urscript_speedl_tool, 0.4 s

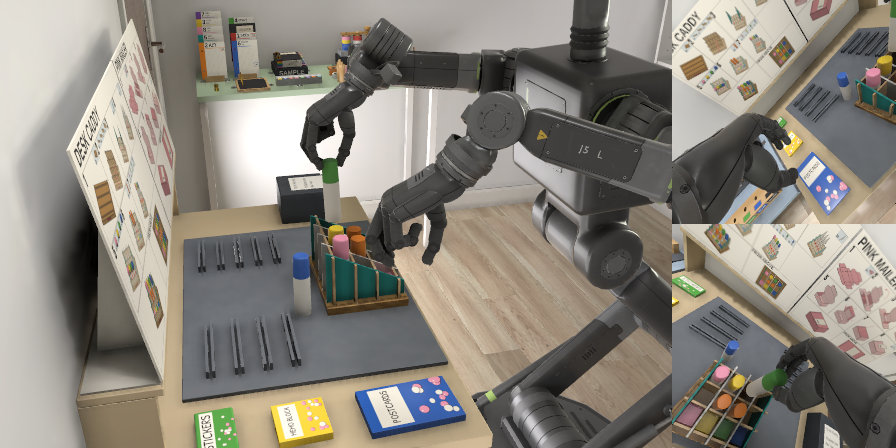R -18 420 1128, 0 100 0, -98 0 -20, 19, tips 14 31 124, 24 67 125, 6 62 124, -11 42 56, -22 42 51. L 90 437 799, 0 100 0, 100 0 -6, 36, tips 15 -21 125, 24 -72 125, 7 -72 126, -10 -40 66, -22 -39 59. Base. Camera 676, -1 44 90, 100 2 0

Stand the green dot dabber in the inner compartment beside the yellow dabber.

speedl(in_tool([0.001, -0.002, 0.030, 0.00, 0.00, 0.00]), a=5) # right
rq_move(245) # right
set_thumb([0.003, -0.002, 0.000]) # right
set_index([0.000, 0.000, 0.000]) # right
set_middle([0.000, 0.000, 0.000]) # right
set_ring([0.000, 0.000, 0.000]) # right
set_little([0.000, 0.000, 0.000]) # right
speedl(in_tool([0.000, 0.000, 0.000, 0.00, 0.00, 0.00]), a=5) # left
rq_move(158) # left
set_thumb([0.000, 0.000, 0.000]) # left
set_index([0.000, 0.000, 0.000]) # left
set_middle([0.000, 0.000, 0.000]) # left
set_ring([0.000, 0.000, 0.000]) # left
set_little([0.000, 0.000, 0.000]) # left
set_base([0.000, 0.000, 0.000])
